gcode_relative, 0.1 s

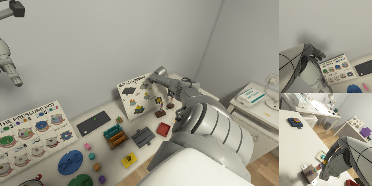R 349 -804 121, -6 -1 -100, -99 -15 6, 1, tips 18 38 122, 19 63 123, 7 49 67, -11 47 60. L 595 -82 604, 0 0 -100, -100 0 0, 104, tips 9 10 133, 25 -112 135, 6 -113 135, -11 -113 131. Base. Camera 108 -70 803, 47 -59 -66, -78 -62 0

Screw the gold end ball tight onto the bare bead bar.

T1 G91 G1 X0.0 Y0.0 Z0.0 A0.0 B0.0 C0.0 S0.0
T1 M100 (thumb) 0.0 -5.0 1.1
T1 M100 (index) -1.0 5.1 2.0
